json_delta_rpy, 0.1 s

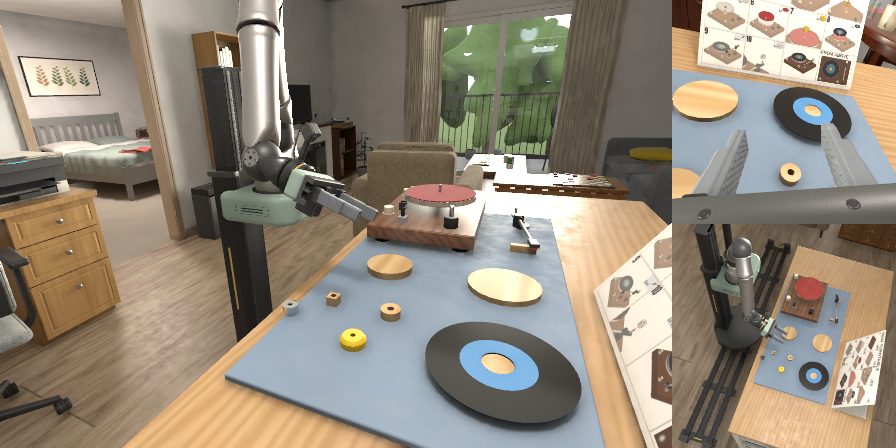R 457 -372 161, 94 -13 -32, -3 -95 30, 60. Base. Camera 668 -894 343, -42 84 -33, 90 43 -4

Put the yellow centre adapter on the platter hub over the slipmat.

{"arm": {"position": {"x": 0.5, "y": -8.9, "z": -1.4}, "rotation": {"roll": 2.7, "pitch": 1.6, "yaw": -2.6}, "grip": 0.57}}
